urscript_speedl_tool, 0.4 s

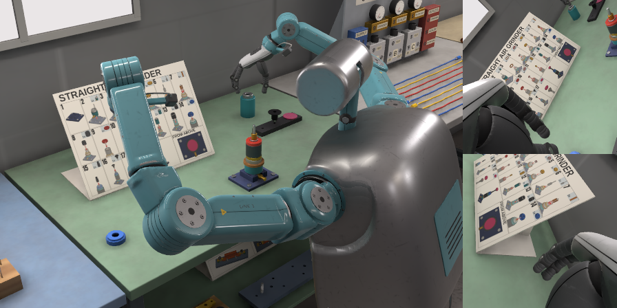R 53 684 1679, -1 100 -2, -100 -1 9, 65, tips 15 6 125, 24 86 126, 7 87 125. L -205 569 1082, -1 100 0, 19 0 -98, 3, tips 15 -34 124, 16 -60 126, 6 -44 74. Base. Camera 861, -1 48 88, 100 1 0

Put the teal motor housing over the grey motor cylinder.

speedl(in_tool([-0.259, 0.030, 0.057, 0.01, -0.02, 0.42]), a=5) # right
rq_move(81) # right
set_thumb([0.000, 0.000, 0.000]) # right
set_index([0.000, 0.000, 0.000]) # right
set_middle([0.000, 0.000, 0.000]) # right
speedl(in_tool([0.000, 0.000, 0.000, 0.00, 0.00, 0.00]), a=5) # left
rq_move(246) # left
set_thumb([0.000, 0.000, 0.000]) # left
set_index([0.000, 0.000, 0.000]) # left
set_middle([0.000, 0.000, 0.000]) # left
set_base([0.000, 0.000, 0.000])
